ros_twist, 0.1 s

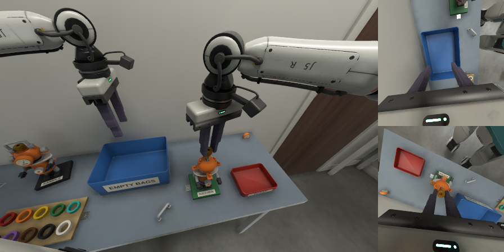R 409 17 226, 0 0 -100, -63 78 0, 25. L 418 319 257, 0 0 -100, -91 -41 0, 67. Base. Head 13 40. Camera 153 19 529, 75 17 -64, 23 -97 0

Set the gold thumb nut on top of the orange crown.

right_twist: {linear: {x: 0.002, y: -0.008, z: -0.023}, angular: {x: 0.00, y: 0.00, z: 0.00}}
right_gripper: {position: 0.012}
left_twist: {linear: {x: 0.000, y: 0.000, z: 0.000}, angular: {x: 0.00, y: 0.00, z: 0.00}}
left_gripper: {position: 0.067}
cmd_vel: {linear: {x: 0.000, y: 0.000}, angular: {z: 0.00}}
head: {pan: 0.00, tilt: 0.00}
